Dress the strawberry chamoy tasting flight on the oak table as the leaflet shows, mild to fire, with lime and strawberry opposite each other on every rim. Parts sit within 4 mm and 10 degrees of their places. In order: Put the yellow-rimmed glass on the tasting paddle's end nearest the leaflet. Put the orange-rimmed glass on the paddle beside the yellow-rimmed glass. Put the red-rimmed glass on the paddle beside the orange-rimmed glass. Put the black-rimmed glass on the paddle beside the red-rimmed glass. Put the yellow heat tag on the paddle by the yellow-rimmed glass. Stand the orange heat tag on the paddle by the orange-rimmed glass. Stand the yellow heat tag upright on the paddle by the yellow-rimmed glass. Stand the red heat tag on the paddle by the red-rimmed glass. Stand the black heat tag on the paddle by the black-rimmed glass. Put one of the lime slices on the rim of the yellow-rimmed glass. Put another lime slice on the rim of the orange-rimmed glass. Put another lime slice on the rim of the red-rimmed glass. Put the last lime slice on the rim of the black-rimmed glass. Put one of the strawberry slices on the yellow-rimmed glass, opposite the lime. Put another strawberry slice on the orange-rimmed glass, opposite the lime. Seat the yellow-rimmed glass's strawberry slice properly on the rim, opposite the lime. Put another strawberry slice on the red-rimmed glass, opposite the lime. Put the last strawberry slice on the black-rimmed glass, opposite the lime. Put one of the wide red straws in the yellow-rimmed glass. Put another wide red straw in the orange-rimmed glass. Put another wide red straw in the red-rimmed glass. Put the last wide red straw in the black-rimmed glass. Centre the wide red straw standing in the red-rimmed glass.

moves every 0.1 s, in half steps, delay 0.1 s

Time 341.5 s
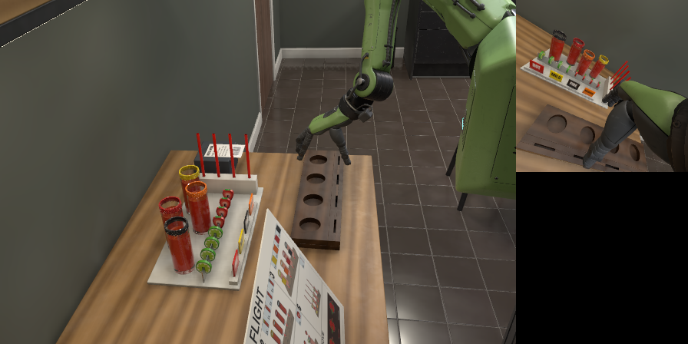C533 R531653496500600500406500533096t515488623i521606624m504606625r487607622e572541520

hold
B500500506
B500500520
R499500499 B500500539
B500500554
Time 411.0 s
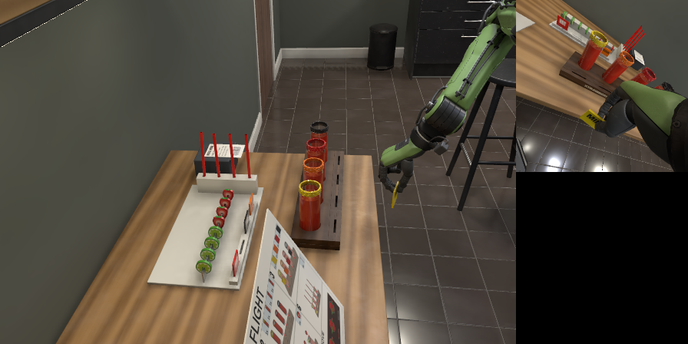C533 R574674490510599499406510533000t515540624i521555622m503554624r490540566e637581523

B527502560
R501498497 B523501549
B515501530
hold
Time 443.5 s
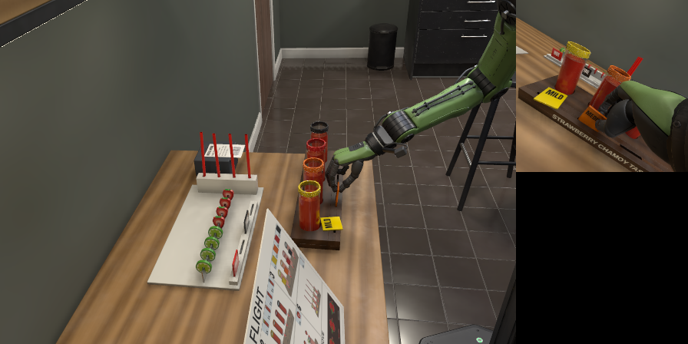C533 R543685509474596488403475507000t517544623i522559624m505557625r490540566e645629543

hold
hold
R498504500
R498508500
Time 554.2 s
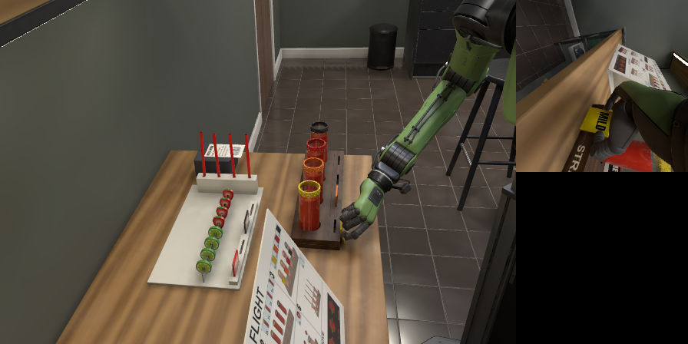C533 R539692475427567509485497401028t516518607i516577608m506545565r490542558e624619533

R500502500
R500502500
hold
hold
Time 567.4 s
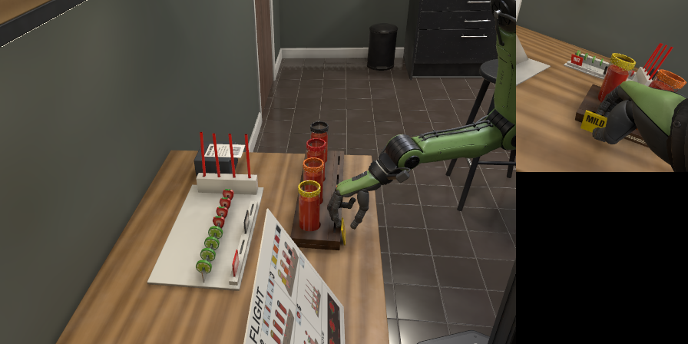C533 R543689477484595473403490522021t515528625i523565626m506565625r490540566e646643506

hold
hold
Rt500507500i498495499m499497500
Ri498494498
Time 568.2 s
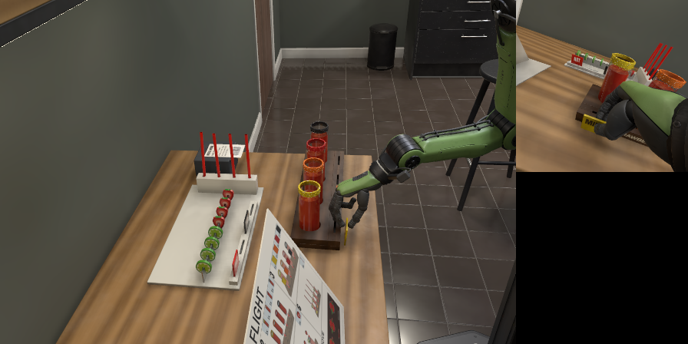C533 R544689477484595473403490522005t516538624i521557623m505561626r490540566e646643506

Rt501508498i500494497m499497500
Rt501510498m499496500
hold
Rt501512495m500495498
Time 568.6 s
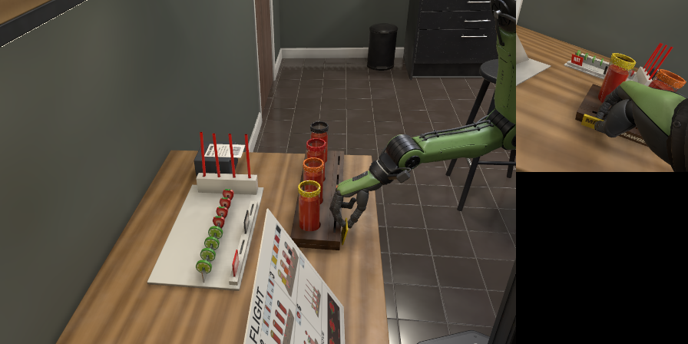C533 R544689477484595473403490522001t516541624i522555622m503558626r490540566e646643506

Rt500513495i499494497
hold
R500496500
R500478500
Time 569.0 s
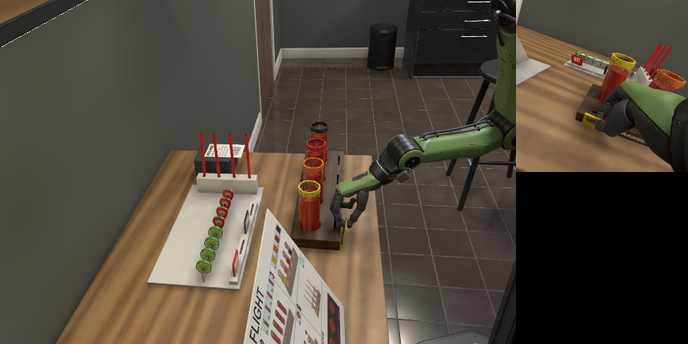C533 R544689477484595473403490522000t516542624i522556622m503558626r490540566e646643506

R503458503499502501500
R513446518499506501500
R528450537497510500500
R546466561495514497500
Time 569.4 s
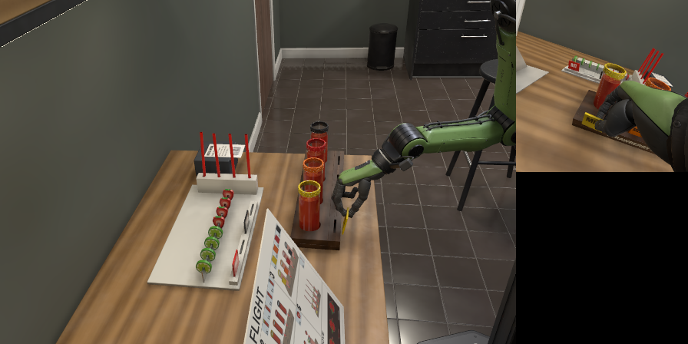C533 R545680479482595473404489525000t516542624i521556622m503558626r490540566e647642509

R560480578493518495500
R563490586492518491500
R559492584491516490500
R553492574492514488500
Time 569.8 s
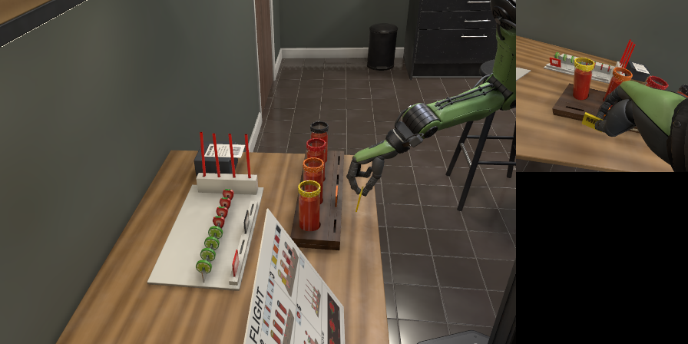C533 R557676495483594470407495537000t516542624i521556622m503558626r490540566e653630533

R546494563492512485500
R537496550495510486500
R528498537496508487500
R515498519
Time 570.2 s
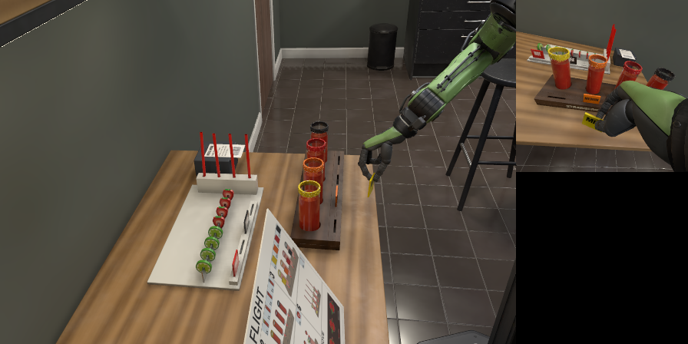C533 R566675507490594466410506543000t516542624i521556622m503558626r490540566e649607556

hold
hold
hold
hold
R500500500
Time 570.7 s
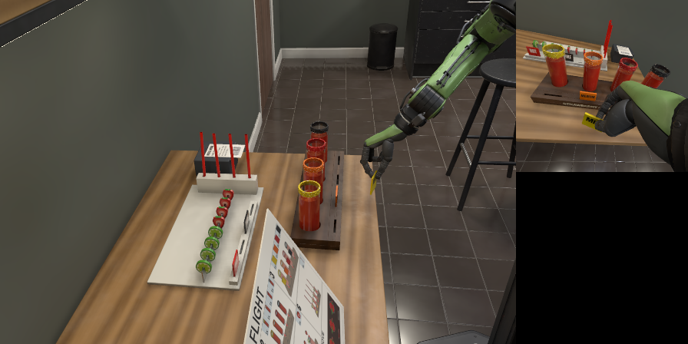C533 R567675508491594466411508545000t516542624i521556622m503558626r490540566e646602560

R501500501
hold
hold
hold
B501500504
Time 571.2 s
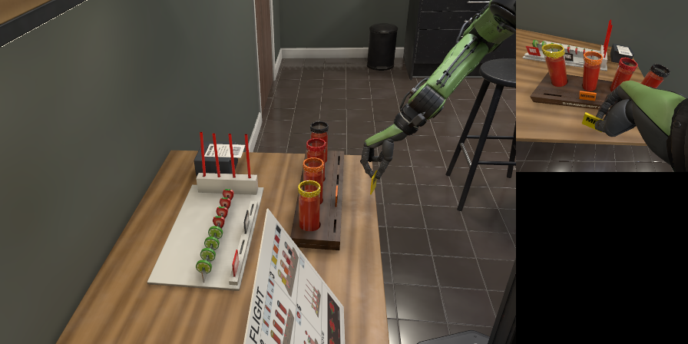C533 R568675509492594466411508545000t516542624i521556622m503558626r490540566e645601561

B506500518
R499500499 B511500537
B516501554
B519501563
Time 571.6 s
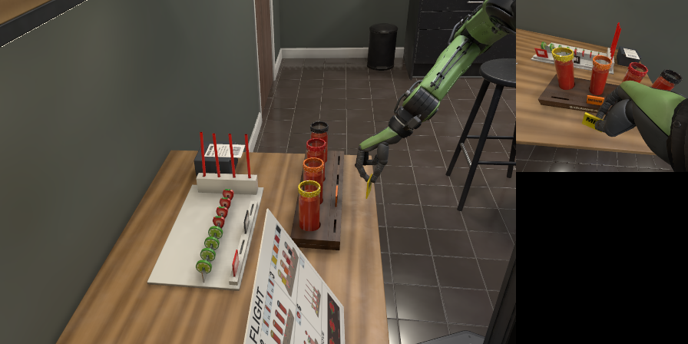C533 R561675502493594465408508539000t516542624i521556622m503558626r490540566e638602560

R498500497 B520501564
B517501556
B512501542
B506500521
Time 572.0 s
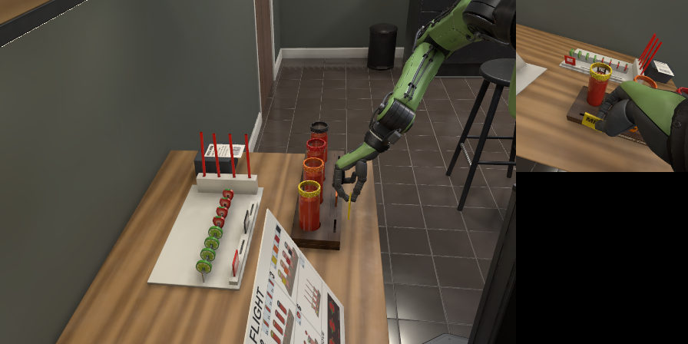C533 R545675481500594465403508521000t516542624i521556622m503558626r490540566e608602552

R504498503
hold
hold
hold
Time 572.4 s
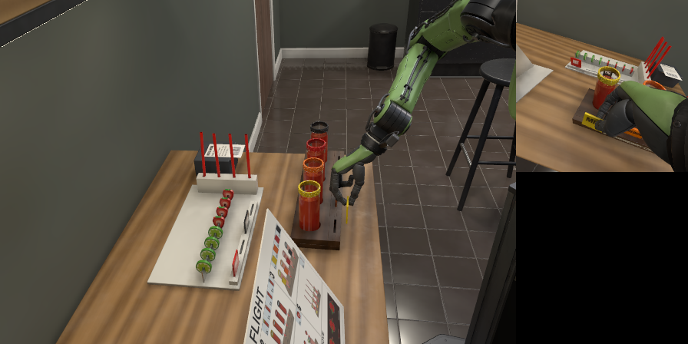C533 R545675481501594465402508520000t516542624i521556622m503558626r490540566e607602551

hold
hold
hold
R492506502499500503500
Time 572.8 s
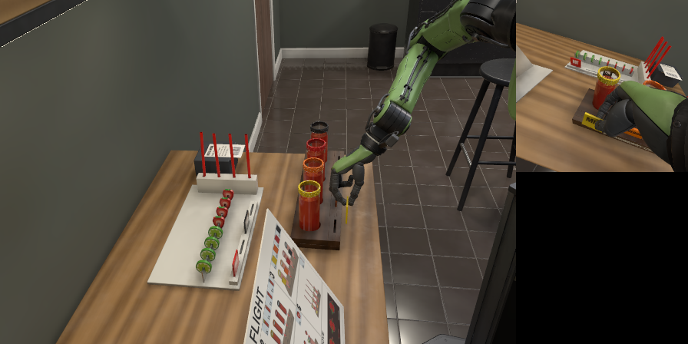C533 R545675481501594465402508520000t516542624i521556622m503558626r490540566e607602551

R479512502500500504500
R471518501502498508500
R470520499502498508500
R478518500501498506500
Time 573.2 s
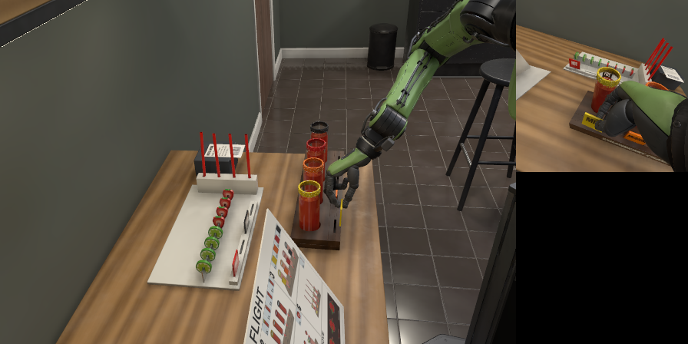C533 R540678481497594466402504519000t516542624i521556622m503558626r490540566e608605549

R487512500
R493508499
R497508499
R499508498500500500500
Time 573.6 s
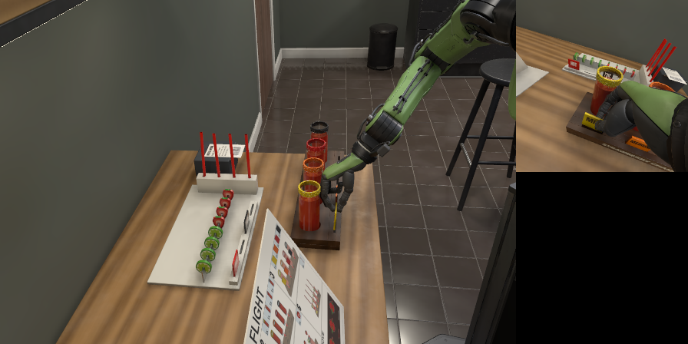C533 R538680481495594466402502519000t516542624i521556622m503558626r490540566e610609547

R501508497
R505506497
R509504500
R513504500501500497500
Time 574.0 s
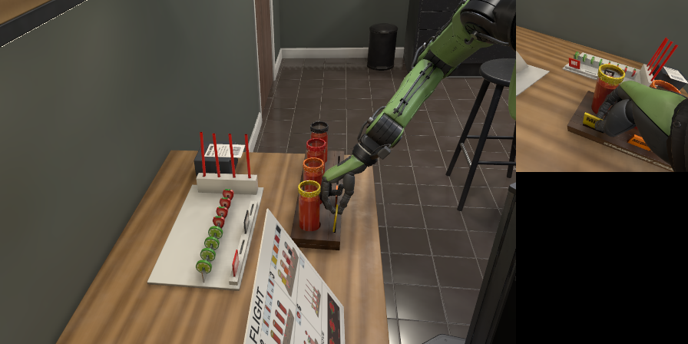C533 R538681481495594465402502519000t516542624i521556622m503557626r490540566e612611545

R513504500
R510502502499500498500
R504502503t499506497
R498502505t499508496
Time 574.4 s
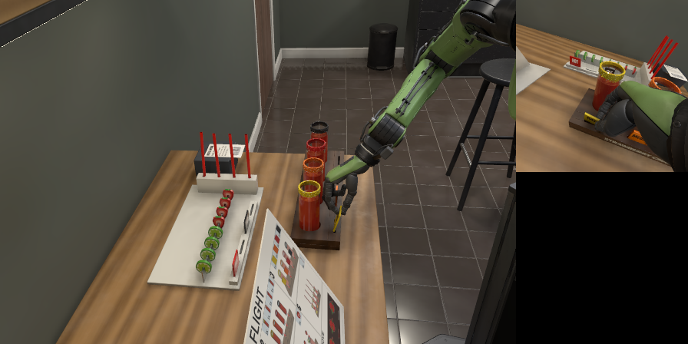C533 R540682481497594465402503519000t516542624i521556622m503558626r490540566e613611545

R493502508t499509496
R493502508t500513494
R494502505t500515494
R496504502500500500500
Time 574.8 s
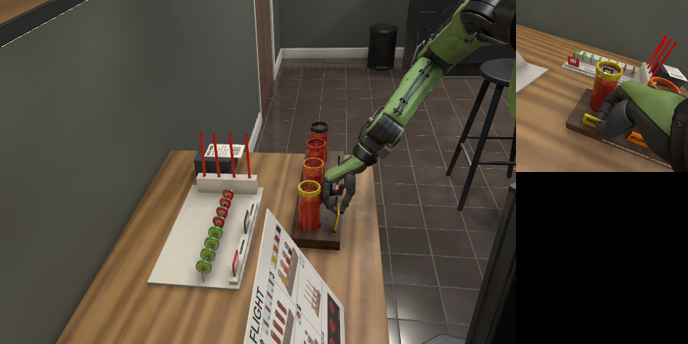C533 R539682482496594465402503519000t515541623i521555621m503557625r490540566e611610546

R497504499
hold
hold
hold
R498504501
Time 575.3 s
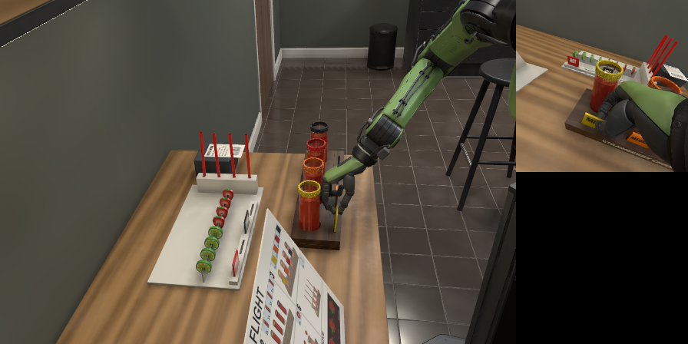C533 R538683482496594465402503519000t515542623i521555622m503557626r490540566e612610546

R498508501500500500500
R500508500
R500508500
hold
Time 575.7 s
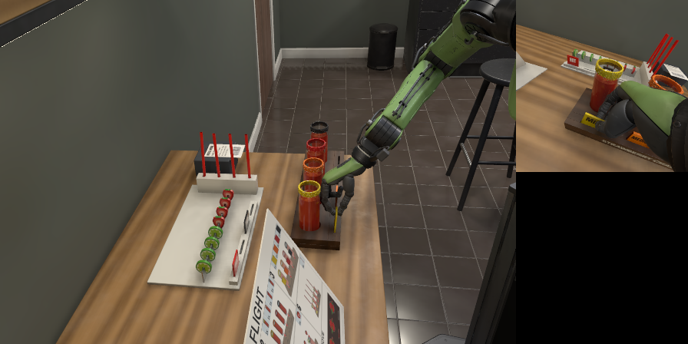C533 R538684482496594465402503519000t515542623i521555622m503557626r490540566e612612545

hold
hold
Rt498496500i499503500m500503500
Rt499497499
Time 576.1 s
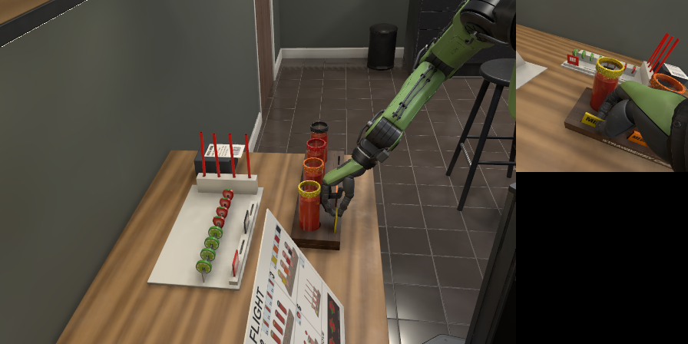C533 R538685482496594465402502519000t515542623i521556622m503557626r490540566e613612545

Rt500498499i499503500m501503500
Rt501497499i500503500m500503500
Rt498492501i500505502m500503500
R499500498500500500500t497491502m500503500
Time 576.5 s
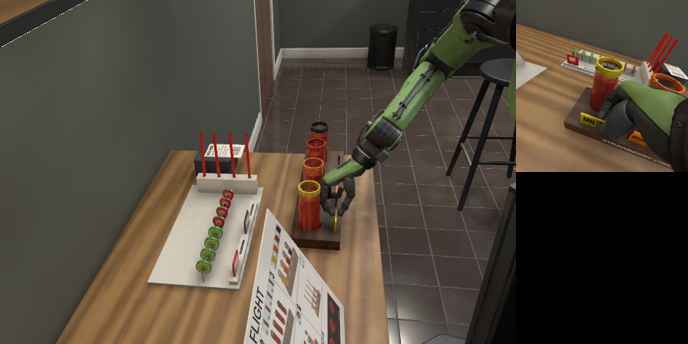C533 R538685483496594465402502519007t515538622i520560622m504562626r490540566e613612545

Ri500501501m500503500
Ri500500501
hold
hold
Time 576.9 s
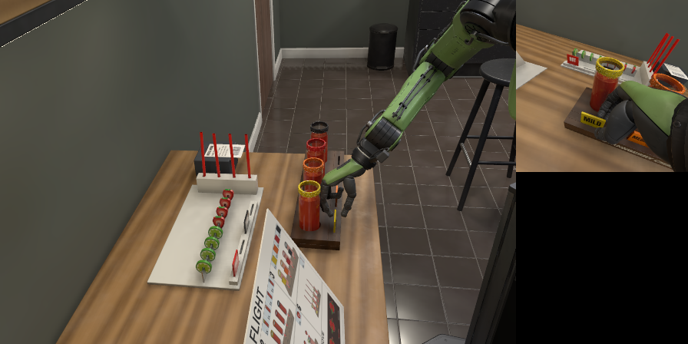C533 R538685482495594465402502519020t512530624i521564625m503565626r490540566e613612544

Rt500499500i500501501
hold
Ri501502501
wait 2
R499480498502500499500
R500460500504500498500
R502444504512500496500
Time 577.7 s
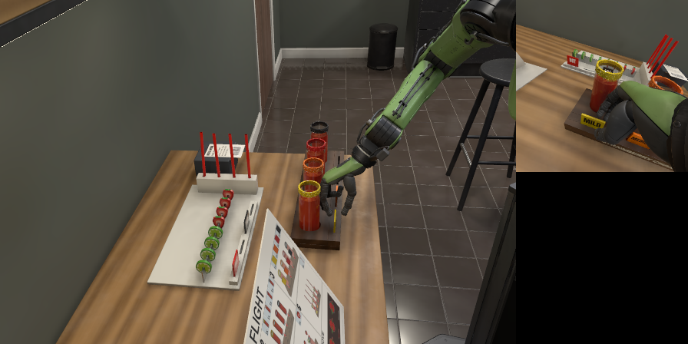C533 R538682482495594466402502519020t512529624i521565625m503565626r490540566e612612545

R505438511521502496500
R506428515529504499500
R505424522534504501500
R487426527535506507500
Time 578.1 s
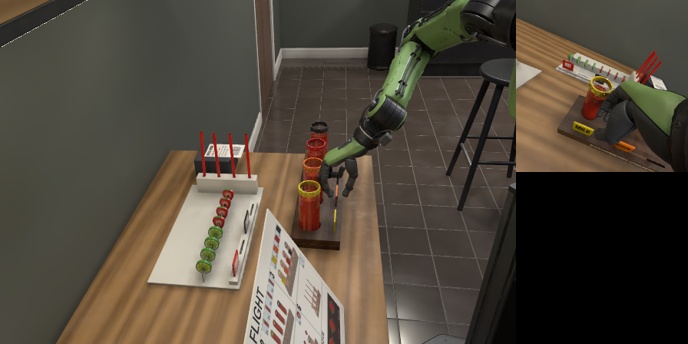C533 R539669485496598481402501521020t512529624i521565625m503565626r490540566e601601551

R464434530533508512500
R431454531526508516500
R404474527518508518500
R386496523511508517500
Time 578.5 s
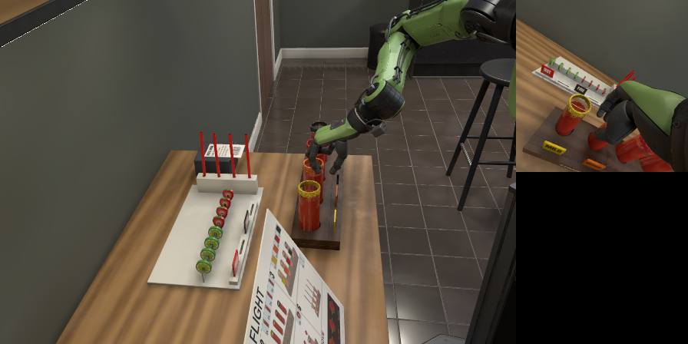C533 R529657492487599502404487525021t512529624i521565625m503565626r490540566e591596552

R381512518503508514500
R379526515499508512500
R381536514496508509500
R387548517496510505500
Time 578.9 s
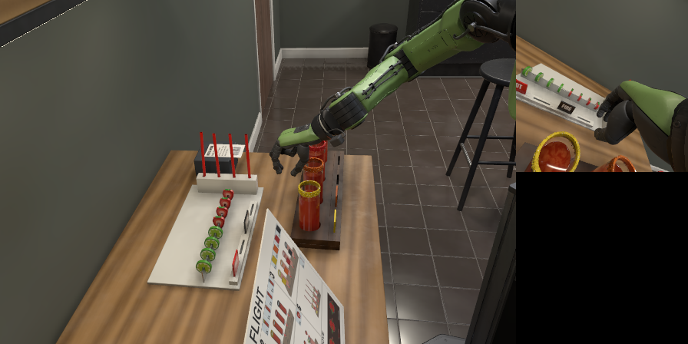C533 R505661496479598505407479531021t512529624i521565625m503565626r490540566e589611543

R396556524496512500500
R407556534495516498500
R419548544495520498500
R433534541495518498500
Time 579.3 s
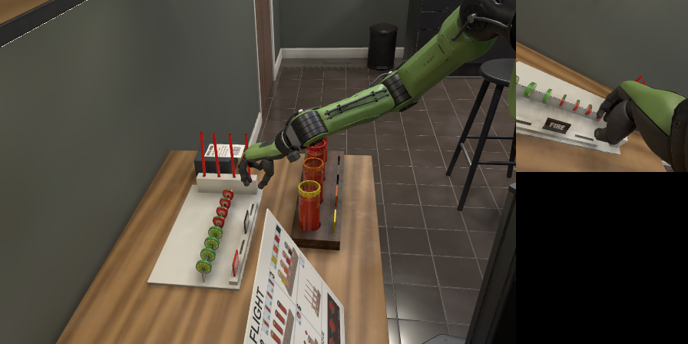C533 R485673501480598504411481540021t512529624i521565625m503565626r490540566e583625527

R448522531494514501500
R471512517496508502500
hold
hold
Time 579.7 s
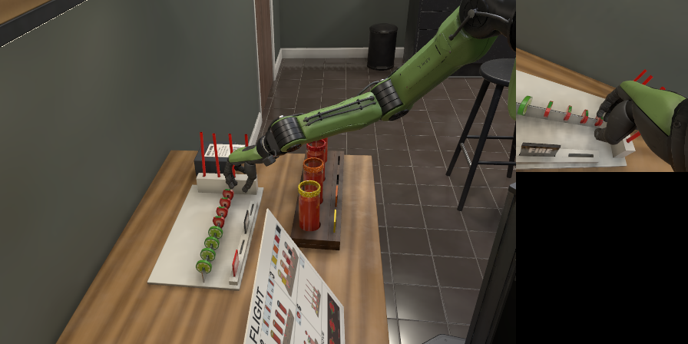C533 R476677506481598502414482549021t512529624i521565625m503565626r490540566e575627520

hold
hold
hold
B499500504
B495500516
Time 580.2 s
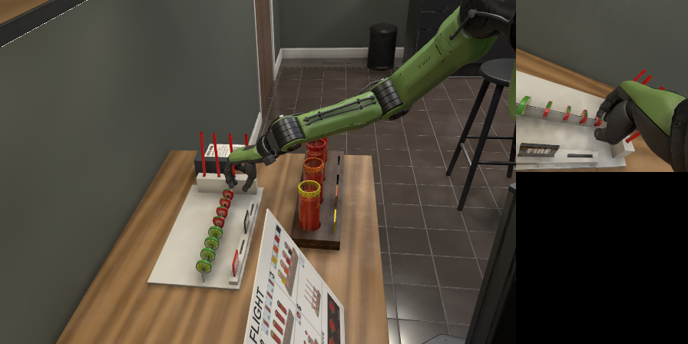C533 R476677506481598503414482549021t512529624i521565625m503565626r490540566e576627521

B490500533
R501498497 B486499550
B483499561
R500498496500500500500 B480499568
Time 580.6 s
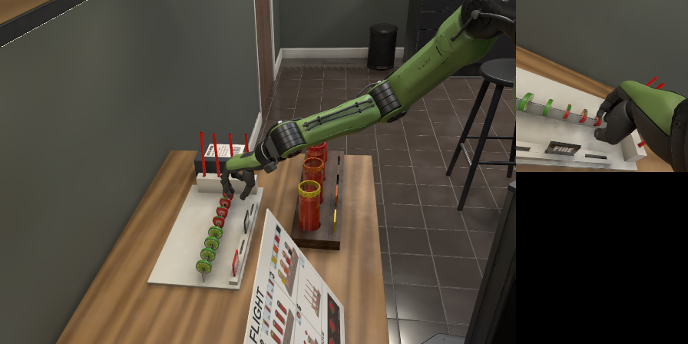C533 R474677494481598501411482541021t512529624i521565625m503565626r490540566e573627516

B479499569
B480499567
B483499558
B487499544
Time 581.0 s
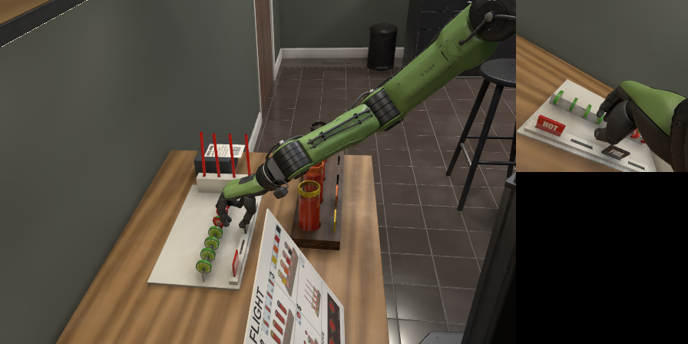C533 R475677464481598497404482523021t512529624i521565625m503565626r490540566e567627505

B493500528
R498502502
hold
hold
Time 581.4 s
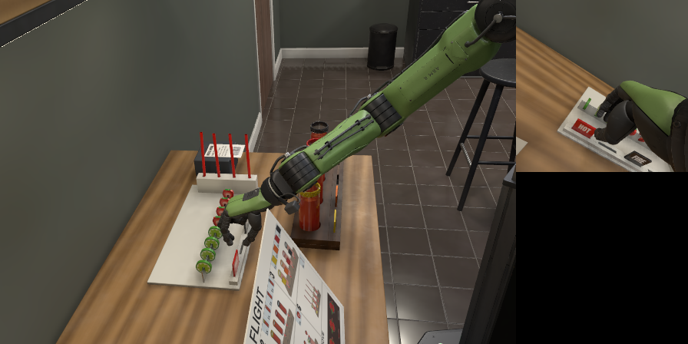C533 R477677451481598495403482514021t512529624i521565625m503565626r490540566e565627500

hold
hold
R500508496498502498500
R497518494496502498500
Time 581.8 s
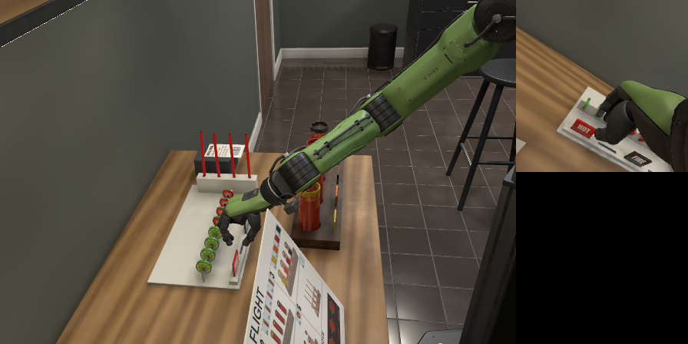C533 R477677451481598495403482514021t512529624i521565625m503565626r490540566e565627500

R495532494490502499500
R498542496486502499500
R500544500486502499500
R500536502486500501500
